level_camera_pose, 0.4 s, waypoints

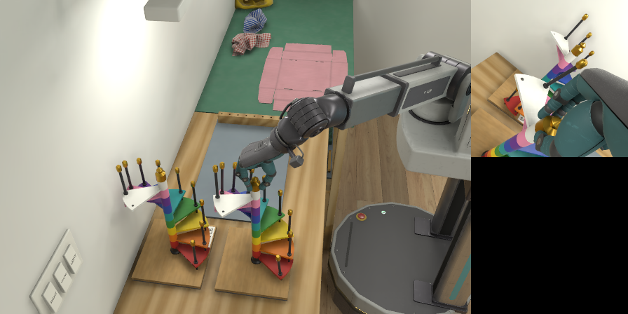R 15 820 809, -1 100 -1, -99 -1 15, 15, tips 15 32 121, 24 60 122, 5 65 122, -8 29 64, -17 31 56. Base. Camera 1966, -3 67 74, 100 4 0
R504705452499600499401499515015t500500500i500500500m500500500r500500500l500500500 B500500500

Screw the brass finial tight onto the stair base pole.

R504705452499600499401499515001t502512496i498494499m500493498r500500499l501499501
